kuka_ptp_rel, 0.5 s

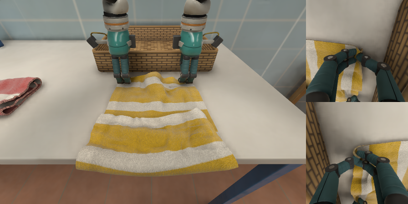R joints 80 29 -76 60 81 -78 -135, 559 -101 18, 1 -2 -100, -100 -4 -1, 0, tips 0 -2 141, 12 6 144, -12 0 142. L joints 80 27 -74 58 -100 79 46, 558 90 18, 0 1 -100, 100 0 0, 0, tips 0 6 143, 12 -7 144, -12 -8 144. Torso joints 484. Base. Head 0 42. Camera 191 0 247, 74 0 -67, 0 -100 0

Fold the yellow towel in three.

R: PTP_REL {A1 1.00, A2 4.52, A3 1.41, A4 8.47, A5 0.82, A6 -2.78, A7 4.44}
R: SET_middle({middle_x 0.0, middle_y -1.2, middle_z -0.5})
L: PTP_REL {A1 1.06, A2 4.94, A3 0.89, A4 9.41, A5 0.99, A6 2.94, A7 4.62}
L: SET_index({index_x 0.0, index_y 1.2, index_z -0.9})
